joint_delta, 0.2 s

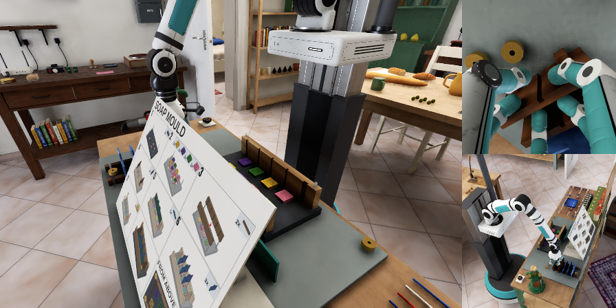R joints 1 55 96 0 29 -1, 606 -5 73, 0 0 -100, 100 0 0, 39, tips 0 -26 147, 27 -9 147, 17 23 147, -16 23 147, -27 -9 147. Torso joints 781. Base. Camera 782 674 441, -43 -74 -52, -86 50 0

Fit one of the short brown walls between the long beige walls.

R500507497500496500479t500511500i489504500m492490500r507490500l511504500 B500500500
